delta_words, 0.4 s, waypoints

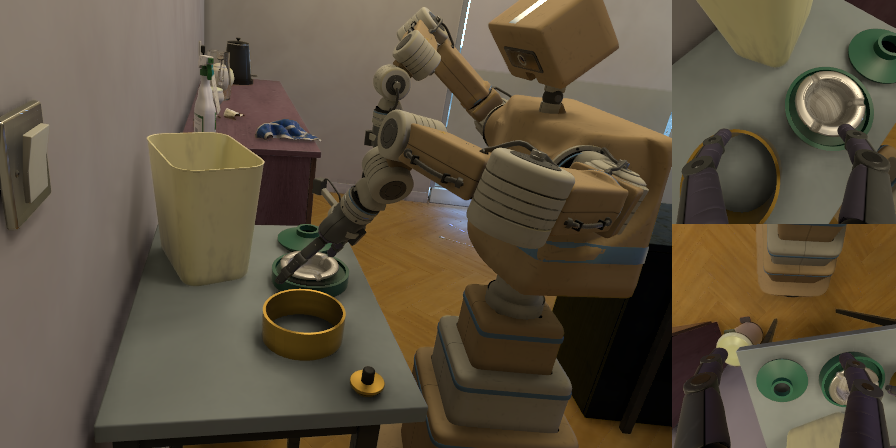R 127 362 1074, 0 100 0, -1 0 -100, 126, tips 0 -74 146, 0 74 147. L -4 416 806, -44 84 32, 58 0 81, 125, tips 0 71 146, 0 -71 147. Base. Camera 503, 4 38 92, 99 -10 0

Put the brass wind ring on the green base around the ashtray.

R right 0 L left 1 down 2 near 92 tipnear 1 ccw 5 tipright 1 open 1t500500500i500500500 B500500500
